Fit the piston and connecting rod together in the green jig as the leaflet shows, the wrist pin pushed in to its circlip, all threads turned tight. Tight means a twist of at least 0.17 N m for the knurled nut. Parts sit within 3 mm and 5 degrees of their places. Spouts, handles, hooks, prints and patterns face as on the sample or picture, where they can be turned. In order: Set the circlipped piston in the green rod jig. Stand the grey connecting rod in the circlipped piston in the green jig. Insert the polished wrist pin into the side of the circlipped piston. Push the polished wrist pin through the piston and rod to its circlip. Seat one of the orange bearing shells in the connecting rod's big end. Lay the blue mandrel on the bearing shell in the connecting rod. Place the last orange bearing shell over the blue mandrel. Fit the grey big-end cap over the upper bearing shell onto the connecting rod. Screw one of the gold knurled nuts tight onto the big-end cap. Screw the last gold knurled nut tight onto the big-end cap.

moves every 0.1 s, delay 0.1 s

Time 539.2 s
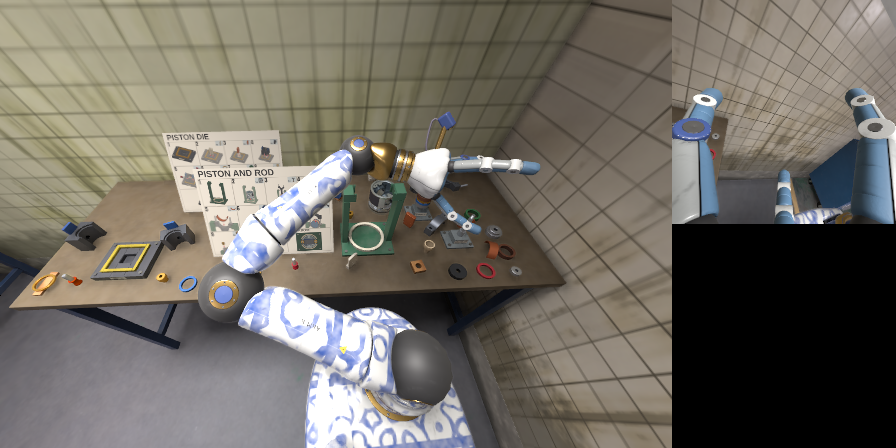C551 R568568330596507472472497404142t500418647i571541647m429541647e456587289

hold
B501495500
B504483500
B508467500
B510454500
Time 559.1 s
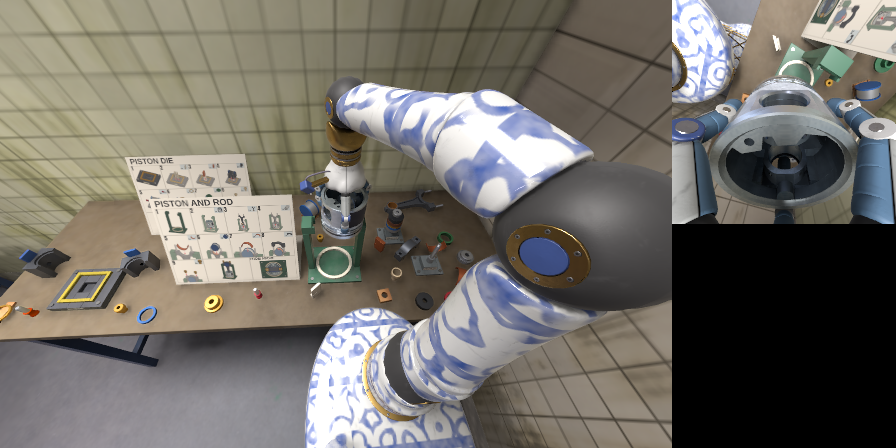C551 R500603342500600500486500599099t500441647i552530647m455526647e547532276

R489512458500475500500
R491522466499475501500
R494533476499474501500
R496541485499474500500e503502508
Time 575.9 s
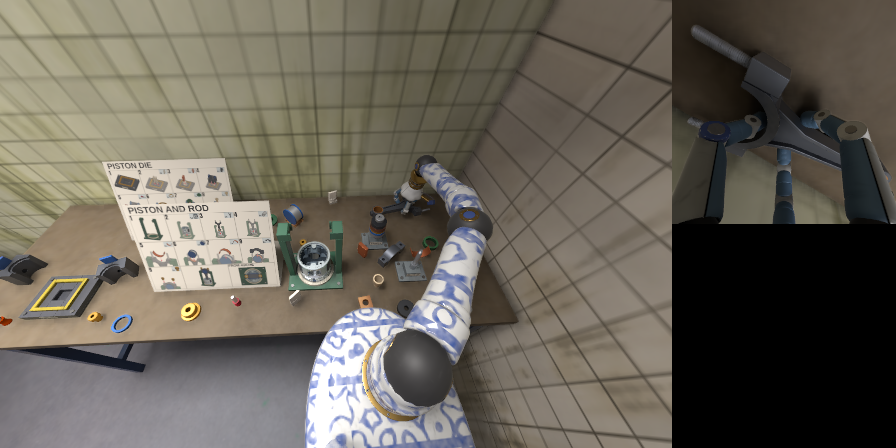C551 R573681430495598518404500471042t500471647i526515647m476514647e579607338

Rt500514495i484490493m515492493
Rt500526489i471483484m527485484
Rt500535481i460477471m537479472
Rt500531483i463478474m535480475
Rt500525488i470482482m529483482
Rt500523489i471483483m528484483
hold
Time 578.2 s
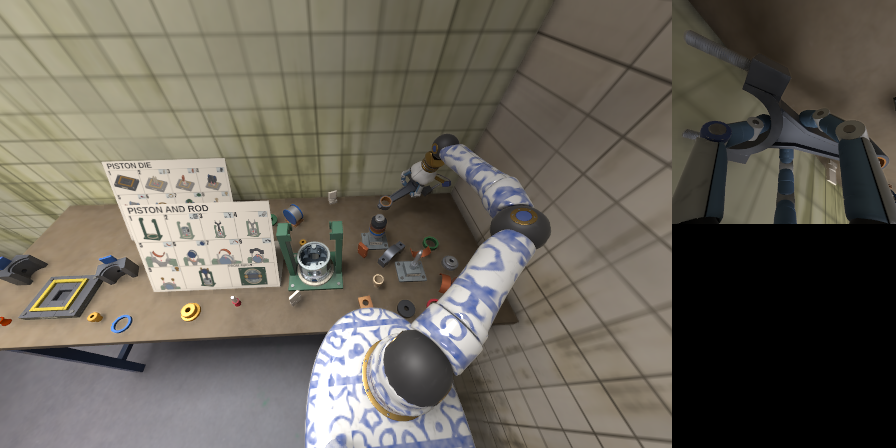C551 R574646426491591540415514449036t500477645i526513647m479516646e594587319

R502449491513488498500i457480468m534474471
R501449491514488497500e514490474
R501450492514488496500e513493476
R502450492514489496500e510492477
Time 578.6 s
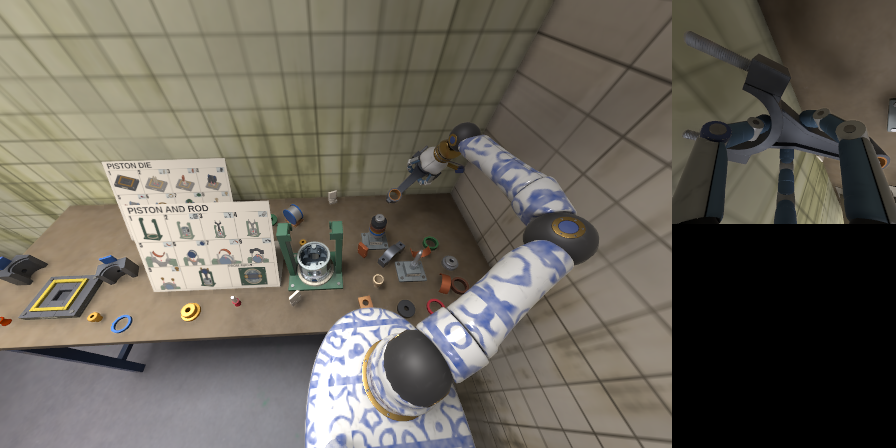C551 R574626424487582556427530439036t500477645i526514647m479516646e599581307

R502450491514489496500m534472471e508491479
R502450491514489495500
R502450491514490494500t501528485i457480468m534472470
R502451491514491493500
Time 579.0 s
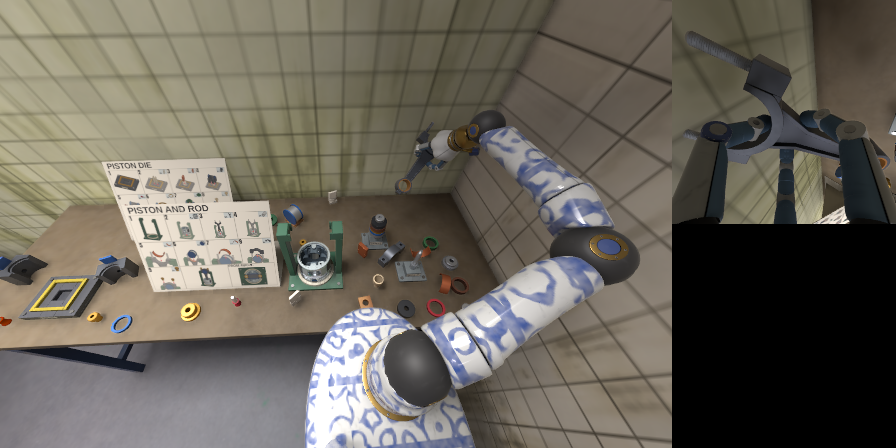C551 R575606421483570570440549437036t500477645i526514647m479516646e602578298

R501451491514491493500
R502453490514492493500t501527485i457480469e507502485
R503461486514493493500e509505481
R504471481513493493500e510506475
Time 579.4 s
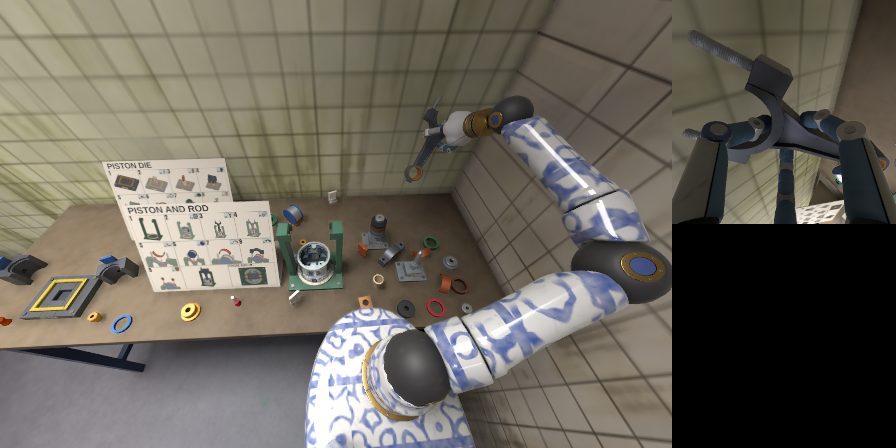C551 R576587418481556581454568442036t500478645i525515647m479516646e605578290

R504481480510495495500t501527486i456480468m534471470
R503489482507497497500
R501496490503498498500t501526486i457480469
R500497496501499500500
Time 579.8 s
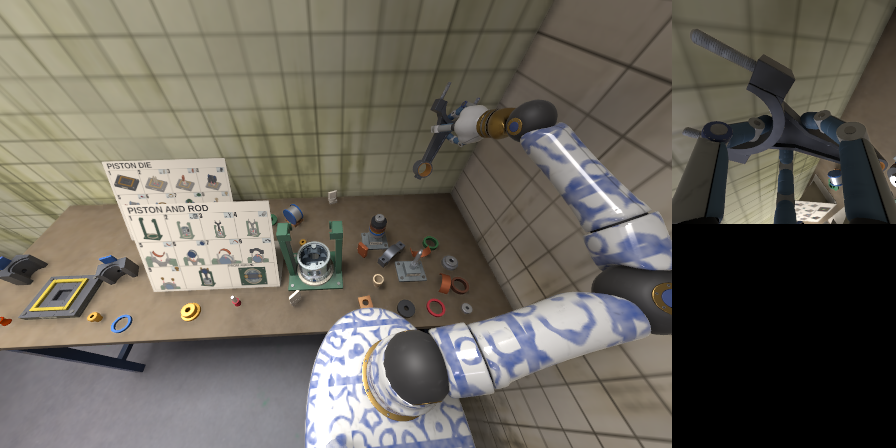C551 R578581411480546587464579450036t500479645i524517647m478516646e608579282

Rt501525487i457478467m536471469
R500497498
hold
B499502500
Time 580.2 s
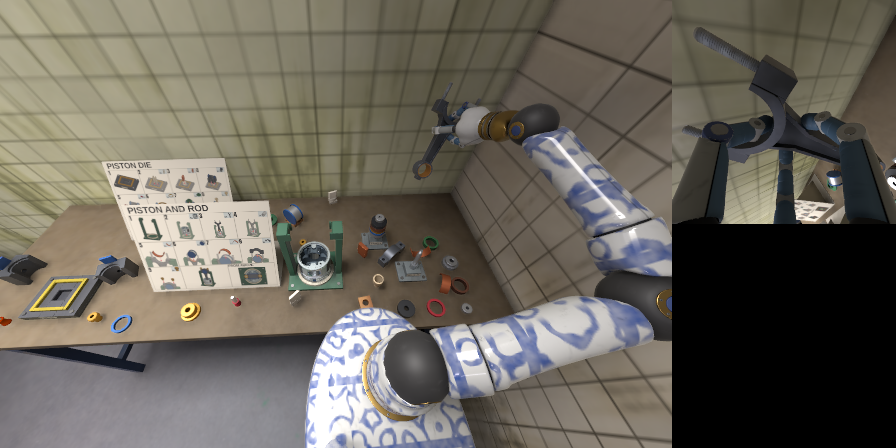C551 R578581411479546587464579450036t500479645i524517647m477516646e609580282

B497506500
B495511500
R498496497 B493516500
B491521500
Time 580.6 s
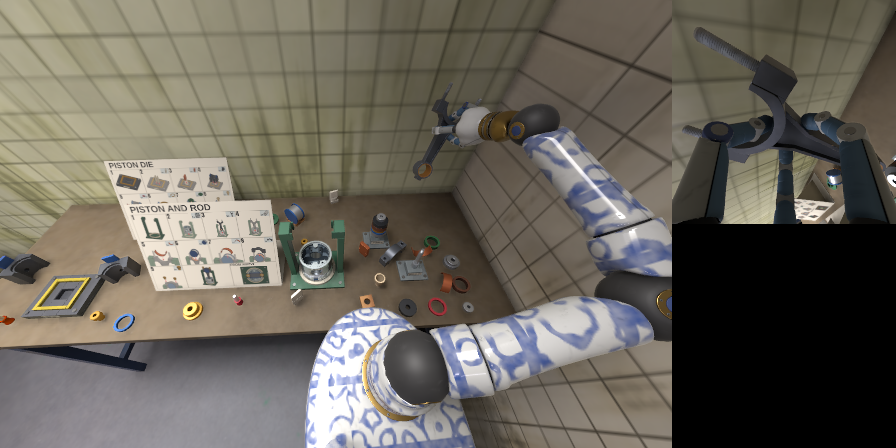C551 R578581411479546586464579450036t500478645i524517647m477516646e607580281

B489525500
B488528499
B486532499
B484536499
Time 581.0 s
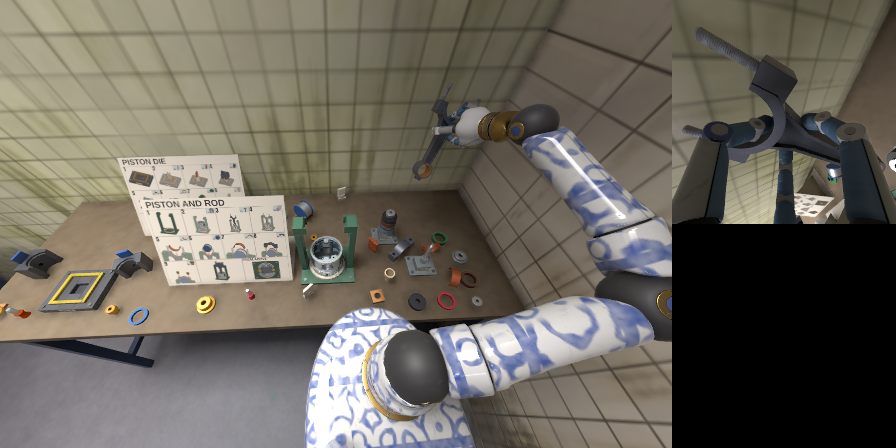C551 R578581411479546586464579450036t500478645i524517647m477516646e607580281

Rt501525487 B483539500
B482541500
Rt501524488 B481543500
B480546499
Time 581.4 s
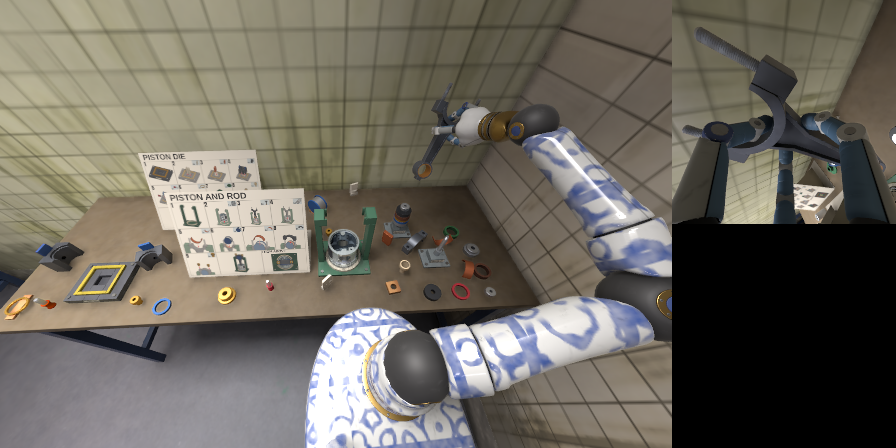C551 R578581411479546586464579450036t500478645i524517647m477516646e606580280

B479548499
Rt501525487m537472468 B479548499
B479549500
B479549500
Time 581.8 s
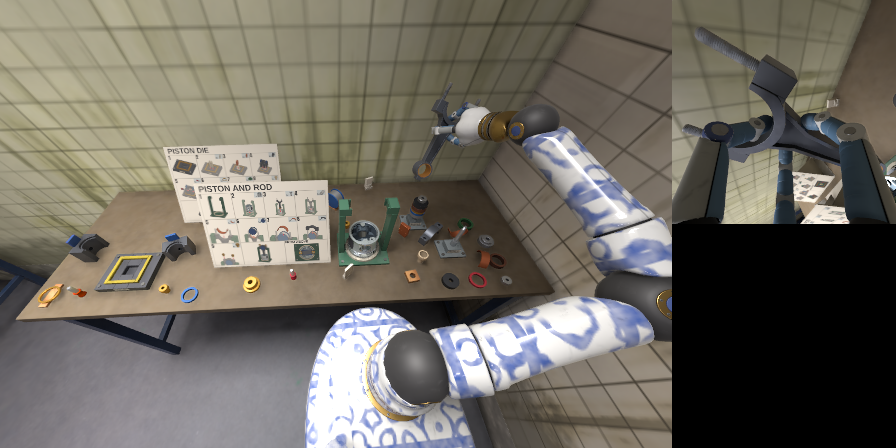C551 R578581411479546587464579450036t500478645i524517647m477516646e606580280

Rt501524487 B478549500
B479548499
B480547499
Rt501524488 B481545499
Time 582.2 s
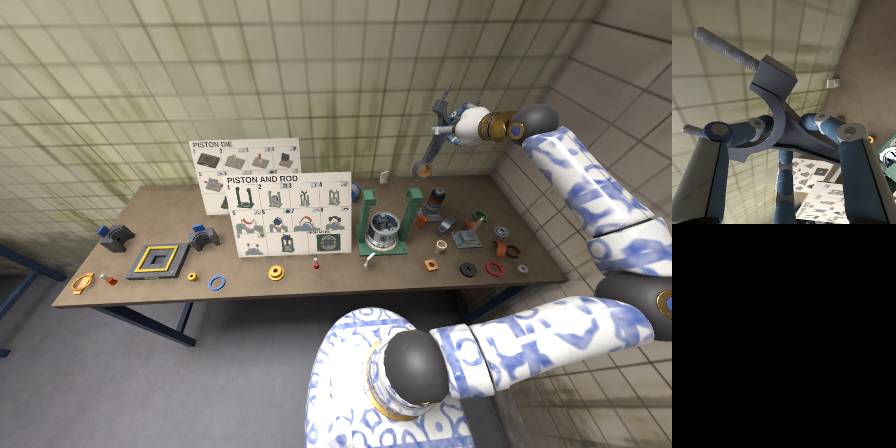C551 R578581411479546587464579450036t500478645i524517647m477516646e606580281

B481543500
B482540500
B483537500
B485534499
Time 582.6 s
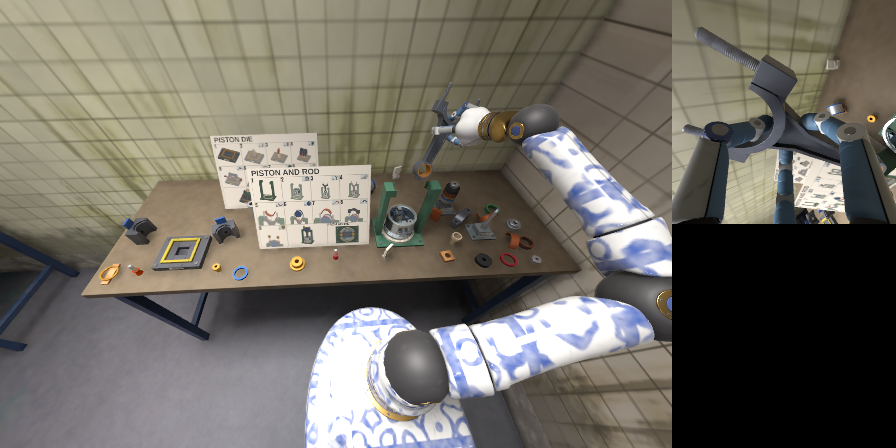C551 R578581411479546587464579450036t500478645i524517647m477516646e607580281

B487531499
B488527500
B490523500
B492519500
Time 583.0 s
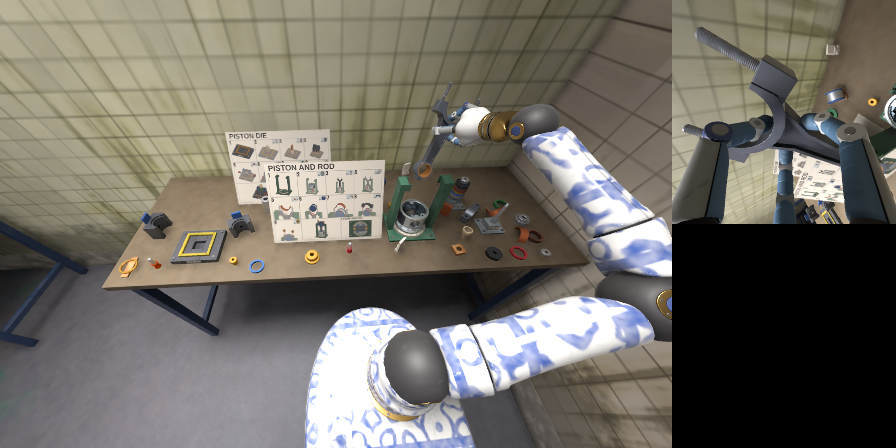C551 R578581411479546586464579450036t500478645i524517647m477516646e608580281

B494515500
B495510500
hold
hold
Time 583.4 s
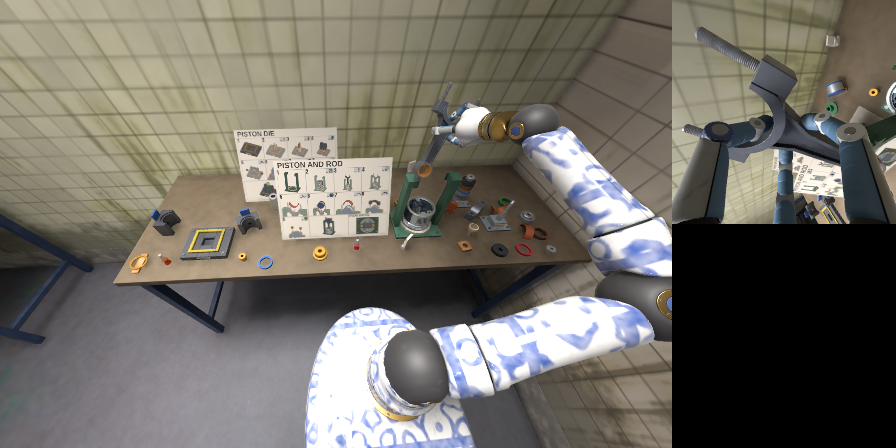C551 R578581411479546587464579450036t500478645i524517647m477516646e609580282

Rt501524488i457478466m537473468
Rt501524488
Rt501523489
Rt501523488
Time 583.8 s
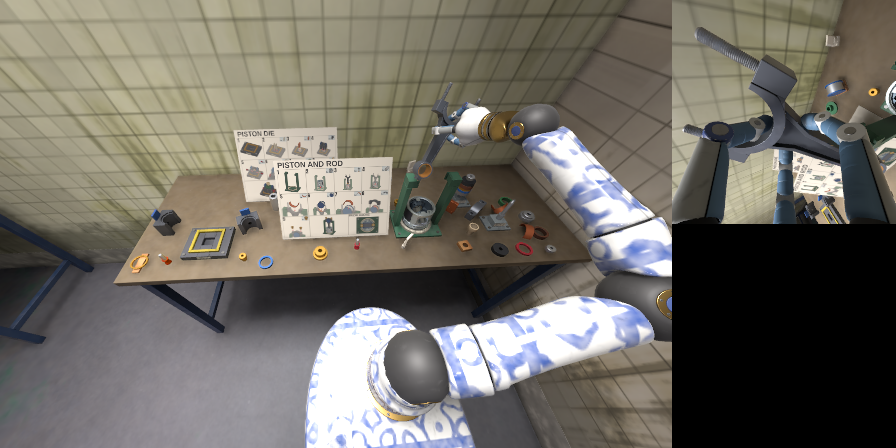C551 R578581411479546587464579450036t500478645i524517647m477516646e609580282

Rt501523488
Rt501524488m538473467
Rt501523488
Rt501523488
Rt501523488m537473468
R500497496t501523489
R502497488503499498500t501523488
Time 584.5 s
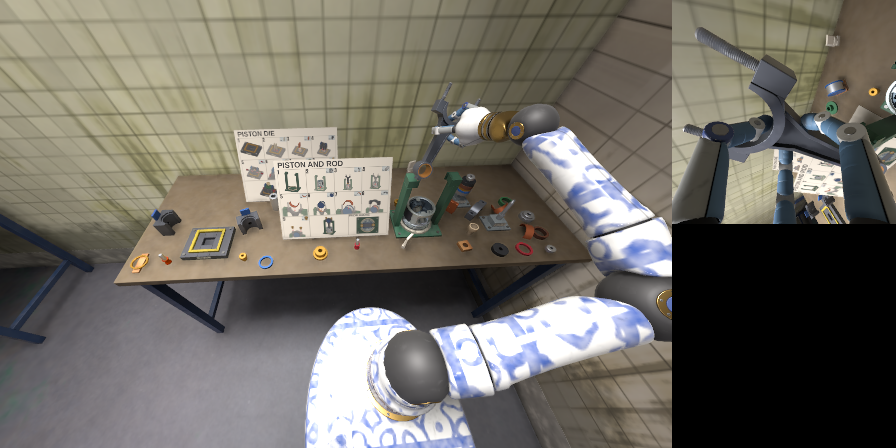C551 R578581411479546586464579450037t500478645i524517647m477516646e609580281

R504500480507497496500t501523489
R506508473510496494500t501523489
R505517471512495493500t501523489
R504528473514495491500t501523488
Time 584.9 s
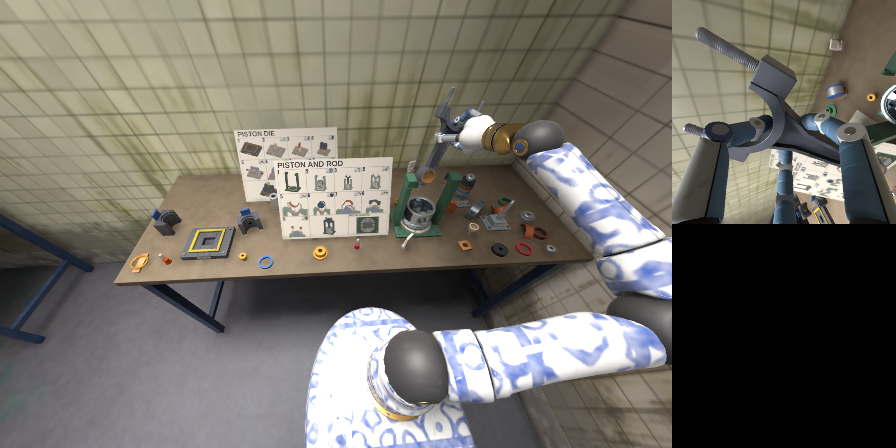C551 R580584403479537590472586458037t500478646i523517646m477516646e613587269

R503535478514495491500t501523488e510539467
R502539481514496491500t501523488e508544472
R501538485514497491500t501523489m539474468e506549477
R500534492514497490500
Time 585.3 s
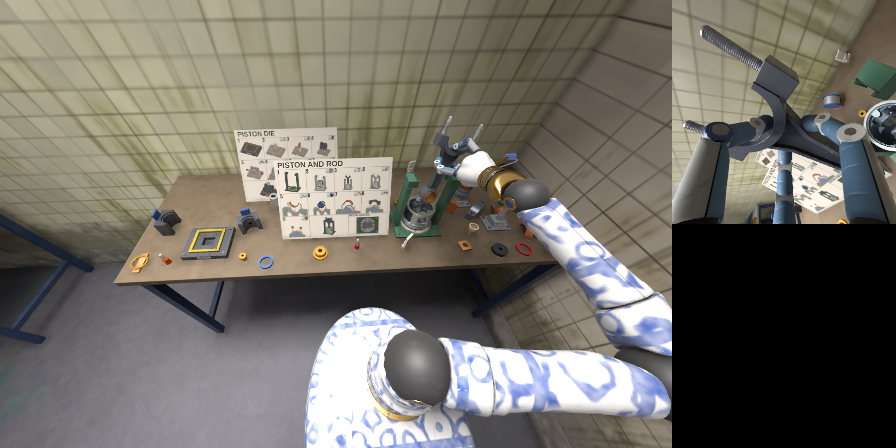C551 R581600394478521595487596476037t500479645i522518646m476515646e616606256

R499529501514497491500t501522489i460475467
R498522512511498493500
R497515518506499495500t501521489i462474468m541476467e500530519
R497508518503500498500e501511517
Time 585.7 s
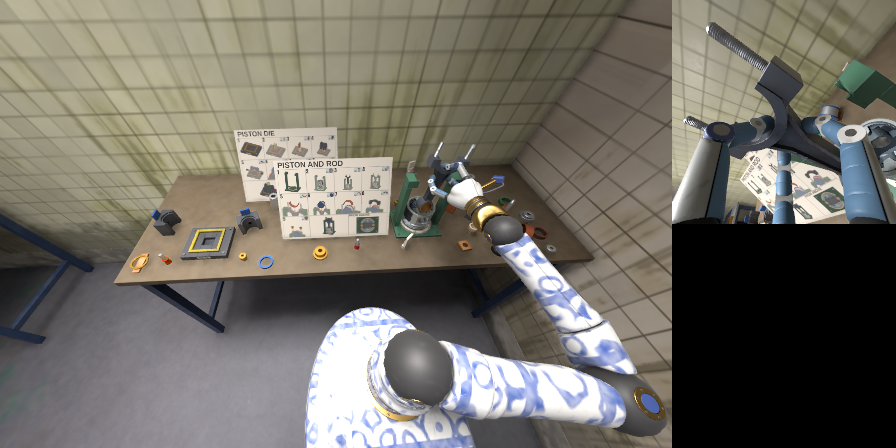C551 R581612397476506597499600493037t500479646i520519645m474515646e617625260

R498503513
R499498505500500500500
hold
Rt501521489i462473468m542477467
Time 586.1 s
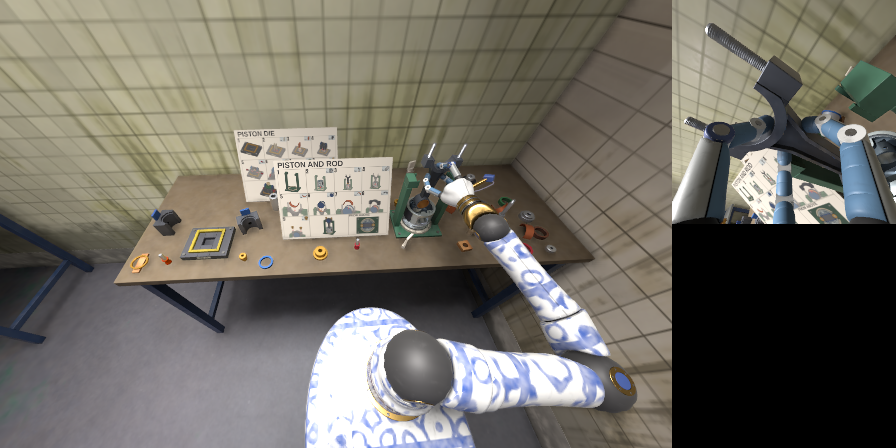C551 R581614402476505597500600494037t500479645i521519645m475515646e617625263

hold
Rt501521489i463473469
hold
R500497499
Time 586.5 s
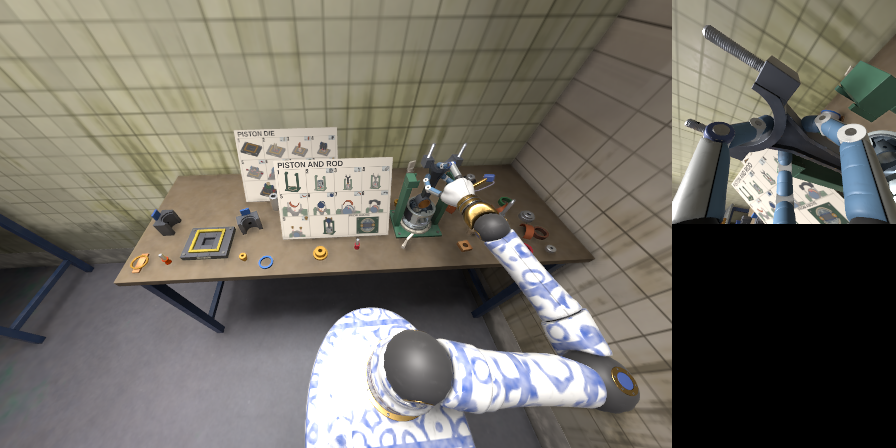C551 R581614402476506597500600494037t500479646i522518646m475516646e617624263

hold
R500498501501501499500
R502502506503503497500
R503507511504505495500e495531513
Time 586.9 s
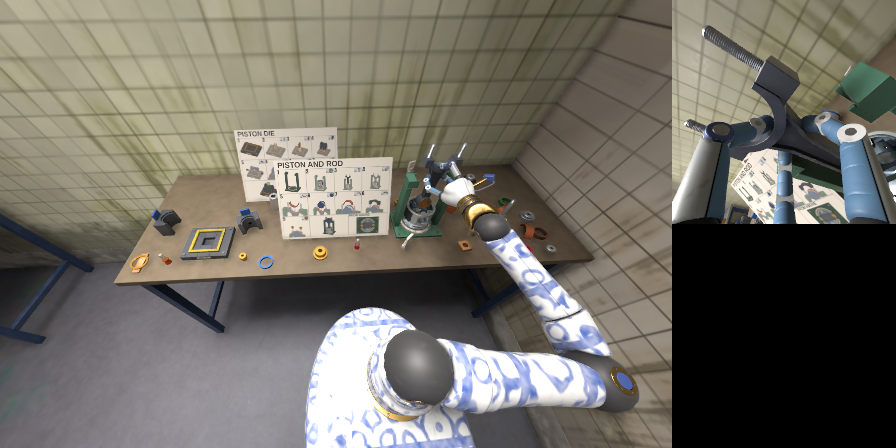C551 R581614402478505597501600495036t500479646i522518646m476516646e616628265

R502511509503505496500e495524511
R500511504e497515503
R499506500m542477467e498508501
R500500499
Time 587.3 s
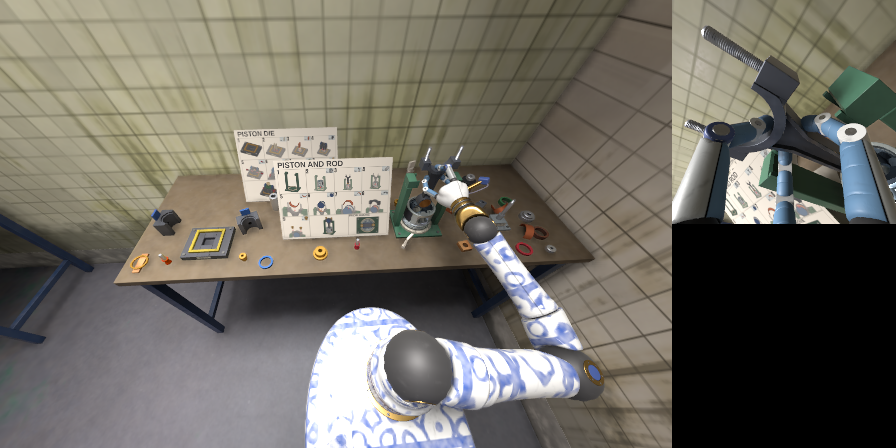C551 R583620406483503599506600498036t500479646i522518646m476516646e615636267

hold
hold
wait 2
R499499499
R499502499500500500500
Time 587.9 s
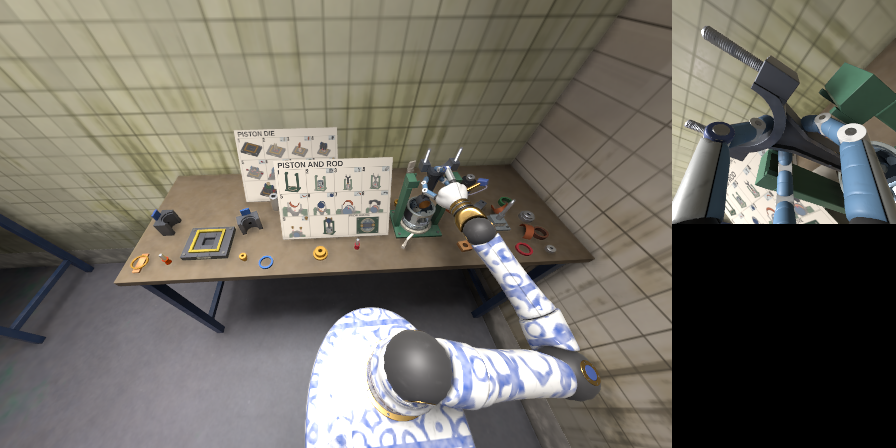C551 R583620406483503599506600498036t500479646i522518646m476516646e615637267

R500503499
R500502499t500521490i462473470m542478467
R500502498500500500500
R500503499
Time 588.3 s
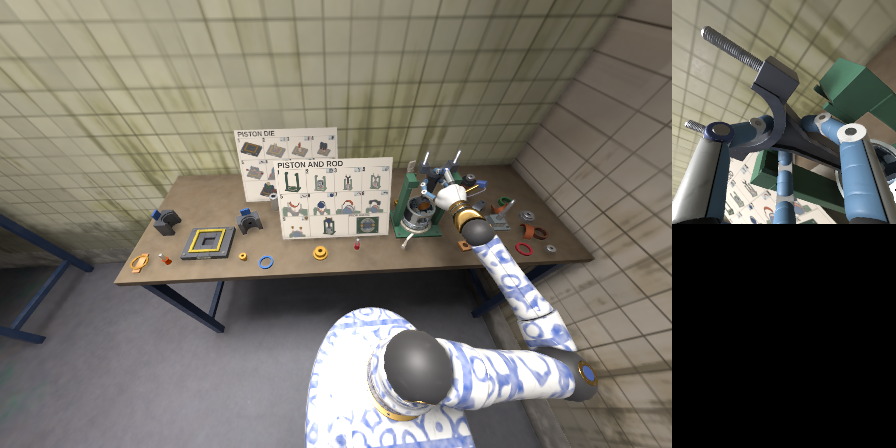C551 R582623406483503598506600497037t500479646i522518646m476517646e614638267

R500503499
R500503499
R500502499
R500502499
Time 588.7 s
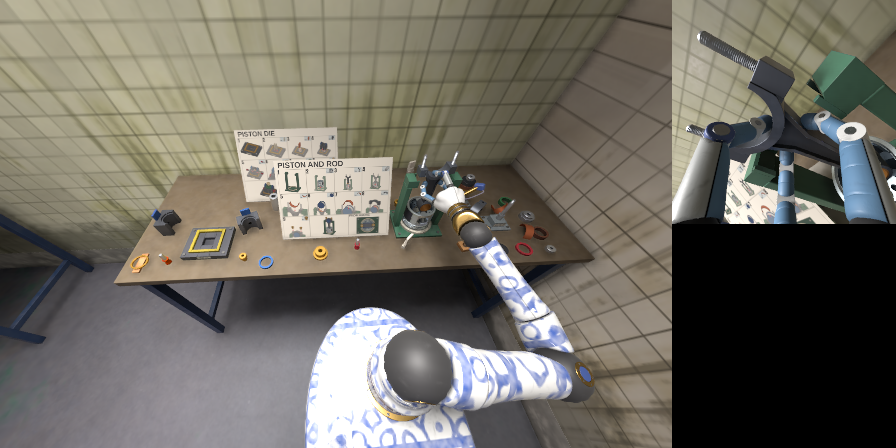C551 R583625406483504599505600497036t500479646i524516646m478517645e614640267

R499502499i460475468
R499503499
R500502499
R500502499
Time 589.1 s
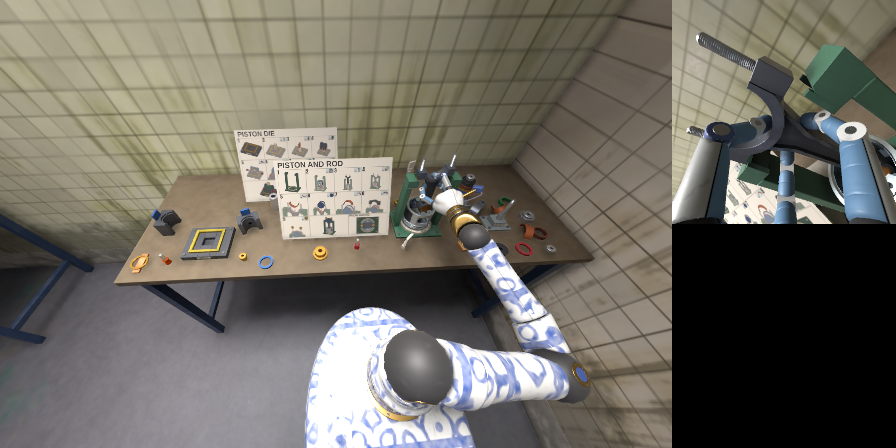C551 R582628406483504598505600497037t500479646i524516646m478518645e613641266

R500502498
R499503498t500522489i459476468m539476468
R499503498
R499503498
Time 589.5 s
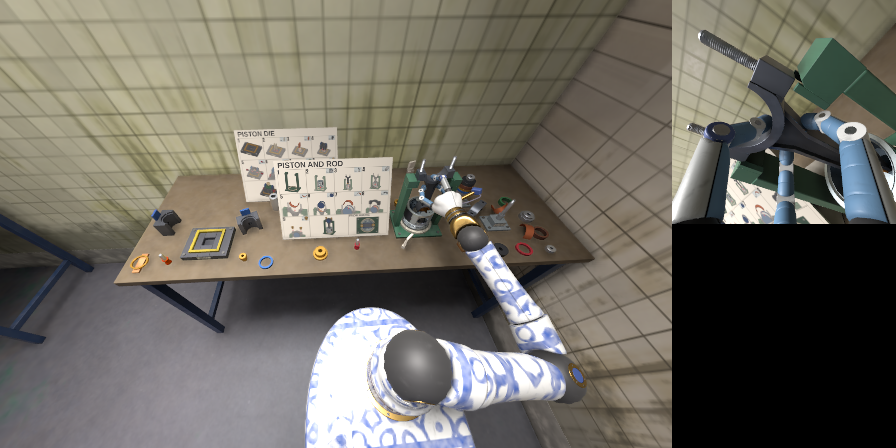C551 R583630406484504599505600497036t500478646i524516646m478517645e612644266

R499503499
R499503499
R499503499
R499503499
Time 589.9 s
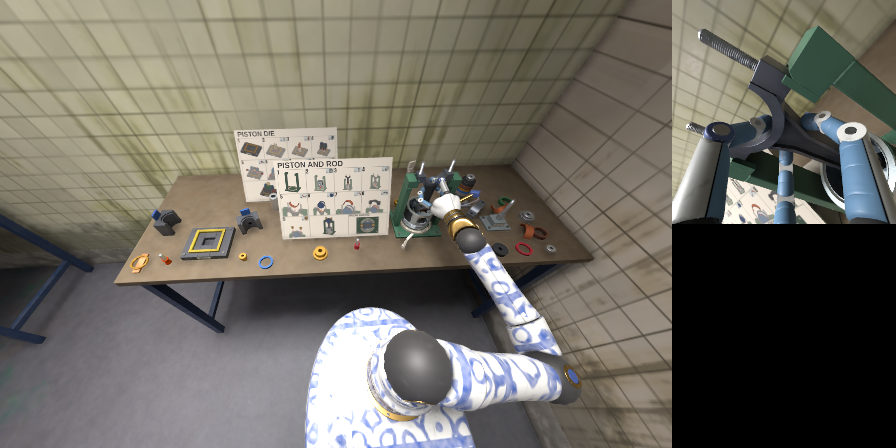C551 R583633406484504599505600497036t500478646i523517646m477517645e612646266

R499503499
R499503499
R499503499
R499503499
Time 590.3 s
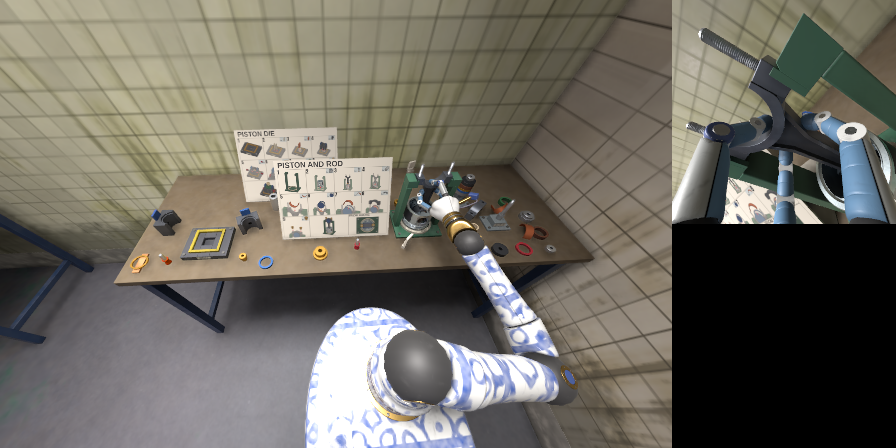C551 R583635406484504599505600497036t500478646i523517646m477516645e611647265

R499503499
R499504499
R499506499t500525487i459478468m541478467
R500498500500500500500
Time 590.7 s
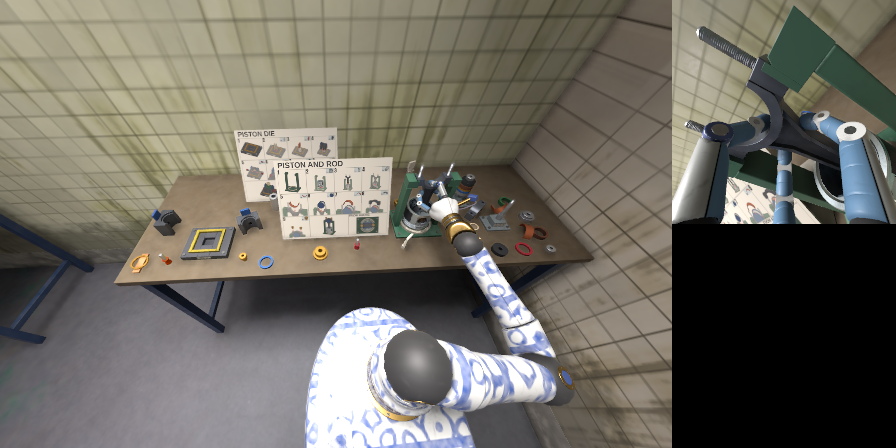C551 R583636406484503599505600498036t500476647i523514645m477514645e611648266

R499497500
Ri460479469m541480468
R499498499
hold
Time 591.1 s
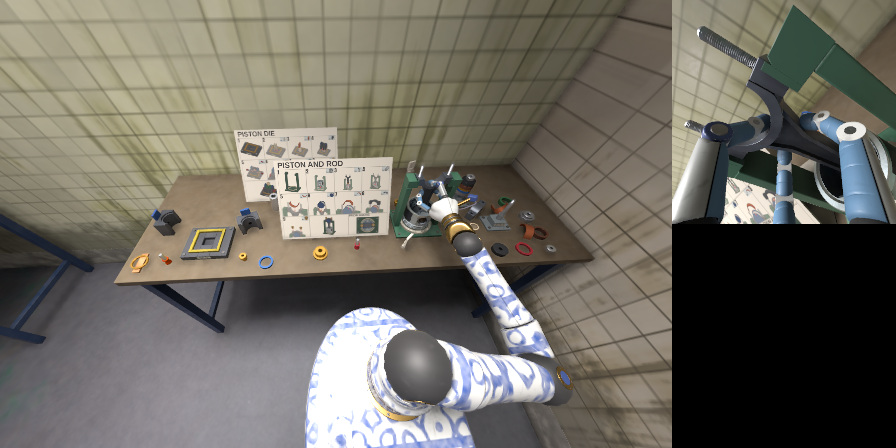C551 R583636406484502599505600498036t500477646i523515645m477514645e611648266

hold
R499498499499499499500
R498496499499499500500
R498495499499500502500
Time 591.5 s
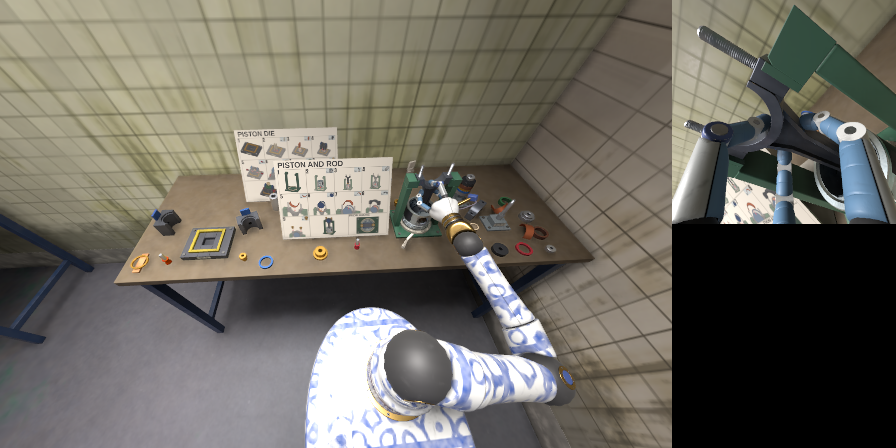C551 R583636406483503599505600497036t500477646i523516645m477515645e611647266

R498495499
Rt500523489
R498498499
R498500499
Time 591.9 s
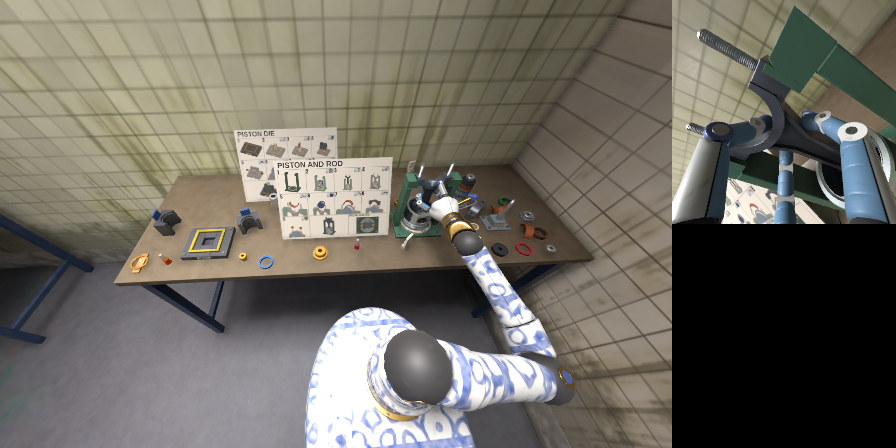C551 R582635406484504599503600497036t500478646i524516645m478517645e611648266

hold
hold
hold
hold
